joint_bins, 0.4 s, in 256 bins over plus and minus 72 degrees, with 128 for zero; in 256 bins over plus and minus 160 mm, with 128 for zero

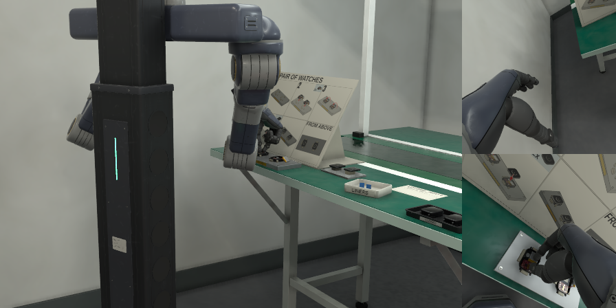R joints -45 40 12 84 -30 -105 44, 485 25 37, -18 9 -98, 91 -37 -20, 0, tips 15 35 124, 17 53 124, 6 44 75, -10 40 66, -22 39 60. L joints 85 45 -42 115 56 -105 -7, 374 419 140, 0 0 -100, -100 0 0, 96, tips 15 12 123, 21 -106 124, 4 -106 125, -13 -107 122, -28 -104 102. Torso joints 456. Base. Camera -1082 -975 411, 79 57 -21, 58 -81 0

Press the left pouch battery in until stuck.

130 121 131 152 134 126 122 74 128 123 128 127 140 127 128 128 128 128 128 128 128 128 128 128 128 128 129 128 128 128 255 128 128 128 128 128 128 128 128 128 128 128 128 128 128 128 128 128 128 128
